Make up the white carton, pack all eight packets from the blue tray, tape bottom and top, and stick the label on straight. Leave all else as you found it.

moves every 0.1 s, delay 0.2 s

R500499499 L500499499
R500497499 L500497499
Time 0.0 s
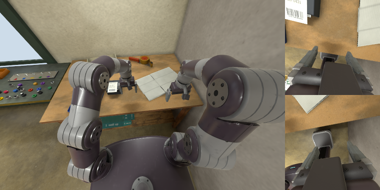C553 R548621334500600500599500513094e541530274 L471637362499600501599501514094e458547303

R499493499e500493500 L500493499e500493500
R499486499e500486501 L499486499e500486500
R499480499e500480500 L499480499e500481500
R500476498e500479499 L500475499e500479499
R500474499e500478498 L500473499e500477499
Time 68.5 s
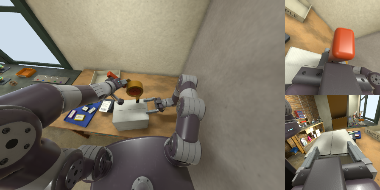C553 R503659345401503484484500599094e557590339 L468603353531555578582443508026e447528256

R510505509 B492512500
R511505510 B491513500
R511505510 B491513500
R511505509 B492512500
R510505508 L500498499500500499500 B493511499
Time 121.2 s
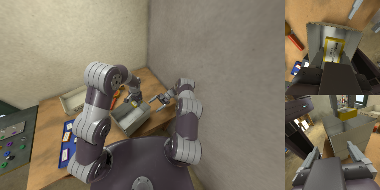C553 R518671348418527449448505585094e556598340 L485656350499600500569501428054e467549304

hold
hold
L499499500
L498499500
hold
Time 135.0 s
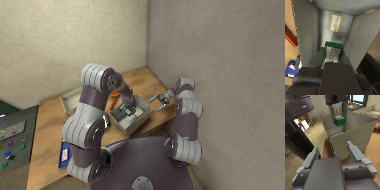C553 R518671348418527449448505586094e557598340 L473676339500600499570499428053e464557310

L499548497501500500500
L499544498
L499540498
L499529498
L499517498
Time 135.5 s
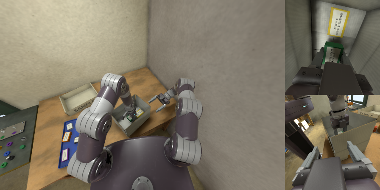C553 R518671348418527449448505586094e557598340 L473702338500600499570500428053e468578321

L499507498
L499502499500500500512
L499500499
hold
hold
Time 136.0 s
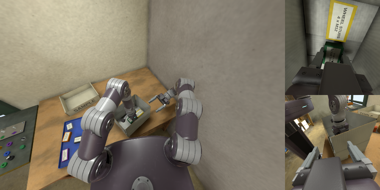C553 R518671348418527449448505585094e557598340 L473707338500600500570500428065e468582322

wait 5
L499499498
hold
hold
hold
L500485499
L500468500
L499453500
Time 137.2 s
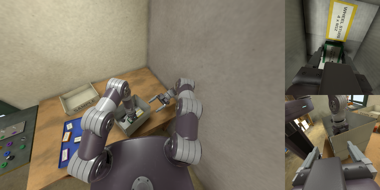C553 R518671348418527449448505585094e557598340 L473705338500600500570500428065e468580321

L499443499
L500439499
L499438499
L497440500500501500500
L491445499500502500500
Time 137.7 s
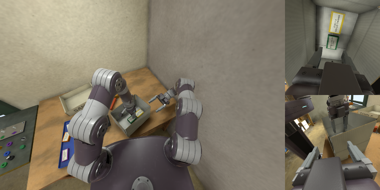C553 R518671348418527449448505585094e557598340 L473675338500600500570500428065e464556309

L475462499499504500500
L459478499499506500500
Re500501499 L446491499499509500500e471491499
L439497499500510501500
L437499498500510501500
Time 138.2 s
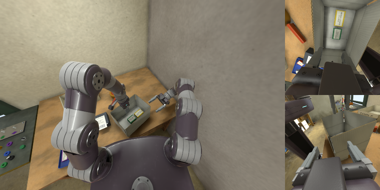C553 R518672349418527449448505585094e557599340 L454659338501600500561499421065e452544299

L436500497500510501500
L437501497500511501500
L438503498500511501500
L438505499500511501500
L438509498500512501500
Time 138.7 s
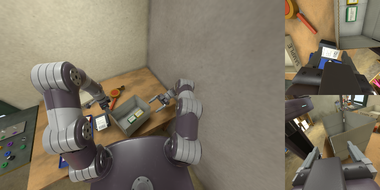C553 R518672349418527449448505586094e557599340 L421660337501600500544499410065e434545299

L439514498501513501500
L441518498501513501500
L444524498500513501500
L446530498500512502500
L450536498501512502500
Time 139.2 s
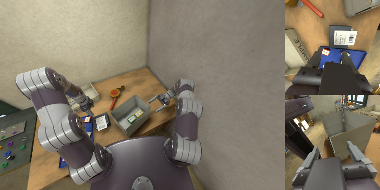C553 R518672348418527449448505586094e557599340 L390670336501600499522499402065e415555302

L454540498501511501500
L463544498501509501500
L472544498501506501500
L485527498500503501500
L496509498
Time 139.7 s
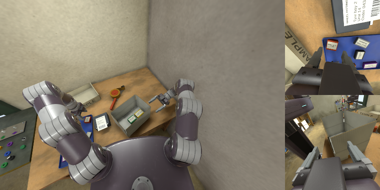C553 R518672348418528449448505586094e557599340 L372690336501600500507500400065e399576306

hold
L501499499501500501500
hold
hold
hold
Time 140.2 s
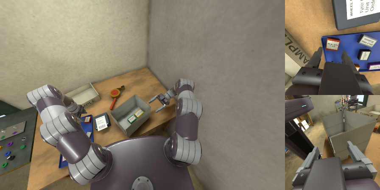C553 R518672348418527449448505585094e557599340 L370692336500600500506500400065e397578306

hold
hold
L501499500
hold
L501499499
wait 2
L502503498
L503510497
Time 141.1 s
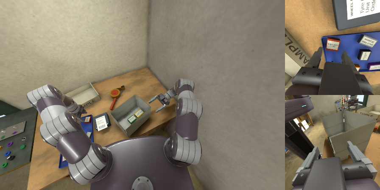C553 R518672348418527449448505585094e557599340 L370692336500600500506500400065e398578306

L502522497
L501531499
L501530499
L500521499
L501511499
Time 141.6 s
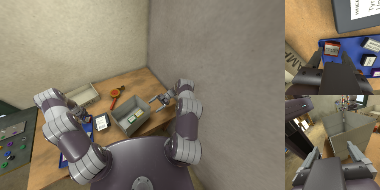C553 R518672348418528449448505586094e557599340 L371704335501600500506500400065e396588309

L501503499
L501499499500501501500
L500499499500501501497
hold
L500499499500500500497
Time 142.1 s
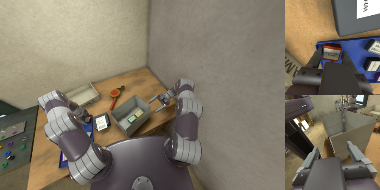C553 R518672348418527449448505585094e557599340 L371707335500600500505500400062e396591309

hold
L501499499500500500497
hold
L501499499500500500497
hold
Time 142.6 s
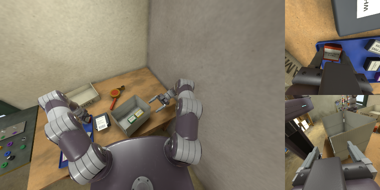C553 R518672348418527449448505585094e557599340 L371708335500600500505500400053e396591309

L500499499500500500497
hold
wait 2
L501486500
L502471500500498500500
L508457499500488500500
